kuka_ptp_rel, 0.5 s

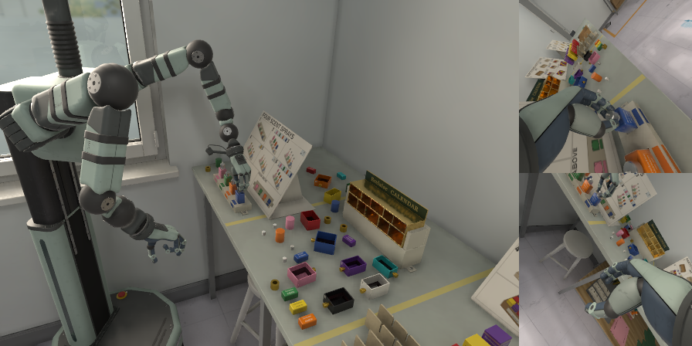R joints 119 9 -30 128 -58 18 -76, 383 -239 100, 0 -1 -100, 74 68 -1, 48, tips 13 9 105, 20 69 105, 6 70 105, -8 33 55. L joints 117 9 -8 103 -34 7 -57, 500 172 86, 0 -1 -100, -67 74 0, 11, tips 13 -28 104, 20 -52 105, 5 -51 104, -9 -36 47. Torso joints 812. Base. Camera 710 -904 708, -11 88 -46, 99 14 2

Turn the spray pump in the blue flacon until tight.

R: PTP_REL {A1 0.03, A2 0.00, A3 -0.01, A4 0.08, A5 -0.02, A6 0.03, A7 -0.07}
R: GRIP(48.4)
L: PTP_REL {A1 -12.21, A2 -0.43, A3 -1.62, A4 -31.58, A5 -19.38, A6 -41.93, A7 -22.17}
L: GRIP(0.0)
L: SET_thumb({thumb_x -1.2, thumb_y 6.1, thumb_z 2.2})
L: SET_index({index_x 0.3, index_y -2.4, index_z 0.9})
L: SET_middle({middle_x -0.5, middle_y -3.7, middle_z 1.2})
